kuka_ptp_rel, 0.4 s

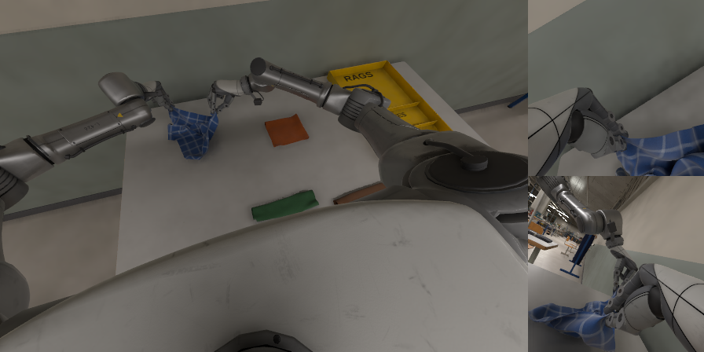R joints 50 36 -49 83 112 -37 -49, 698 -2 940, 6 57 -82, 30 77 55, 0, tips 17 41 136, 27 55 136, 8 52 136, -11 47 60. L joints 59 48 -72 90 34 -46 71, 779 171 935, 12 -15 -98, -99 10 -13, 0, tips 17 -42 136, 27 -52 135, 8 -53 136, -11 -47 60. Torso joints 784. Base. Camera 116 -19 1461, 41 -14 -90, -31 -95 0

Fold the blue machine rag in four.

R: PTP_REL {A1 0.55, A2 0.27, A3 5.82, A4 -1.44, A5 3.62, A6 -5.82, A7 -4.81}
L: PTP_REL {A1 1.64, A2 3.47, A3 2.11, A4 6.08, A5 1.54, A6 -4.30, A7 1.04}
